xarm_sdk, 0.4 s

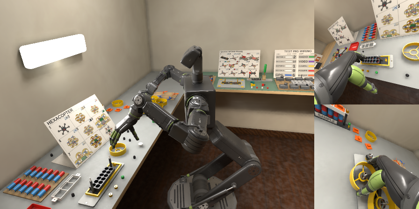R 416 -287 872, 6 2 -100, 69 -72 3, 95, tips 15 -8 124, 21 104 125, 4 100 126, -12 98 121, -27 97 106. L 402 399 1008, 0 -1 -100, -94 -35 1, 96, tips 15 12 123, 21 -106 124, 4 -106 125, -13 -107 122, -28 -104 102. Base. Camera 136 1319 1590, 10 -91 -39, -99 -7 -8
right.set_servo_cartesian([415.9, -287.5, 871.9, 178.4, -3.2, 43.8])
right.set_gripper_position(841)
right.move_thumb(14.7, -7.9, 124.2)
right.move_index(21.0, 104.1, 124.6)
right.move_middle(3.6, 100.2, 125.6)
right.move_ring(-12.2, 98.1, 121.4)
right.move_little(-27.4, 97.2, 106.0)
left.set_servo_cartesian([401.8, 399.1, 1008.3, 179.7, -0.3, -69.7])
left.set_gripper_position(850)
left.move_thumb(15.0, 12.0, 123.1)
left.move_index(21.1, -105.7, 124.2)
left.move_middle(4.0, -106.2, 125.3)
left.move_ring(-12.6, -106.9, 121.5)
left.move_little(-28.2, -104.4, 102.2)
base.move(0.0, 0.0, 0.0)

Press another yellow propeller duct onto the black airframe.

right.set_servo_cartesian([414.3, -286.8, 858.0, 178.4, -3.2, 43.8])
right.set_gripper_position(711)
right.move_thumb(17.7, 21.2, 127.2)
right.move_index(18.1, 90.1, 127.6)
right.move_middle(5.1, 91.3, 125.6)
right.move_ring(-12.2, 98.4, 121.4)
right.move_little(-27.6, 98.7, 105.8)
left.set_servo_cartesian([400.4, 399.6, 1008.6, 179.7, -0.3, -69.7])
base.move(0.1, 0.1, 0.0)
